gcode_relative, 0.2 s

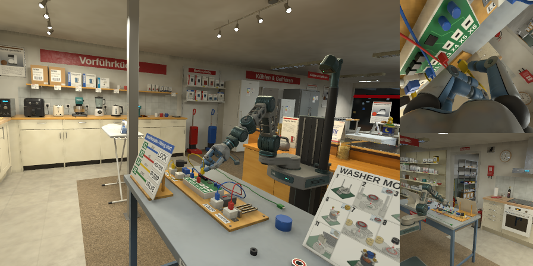R 746 63 131, 78 1 -63, 63 3 78, 0, tips 0 21 129, 17 0 155, 0 -19 96, -16 0 155. Base. Camera 1295 1003 467, -47 -87 -15, -88 47 5

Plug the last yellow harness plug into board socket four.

G91 G1 X0.2 Y-1.5 Z-19.8
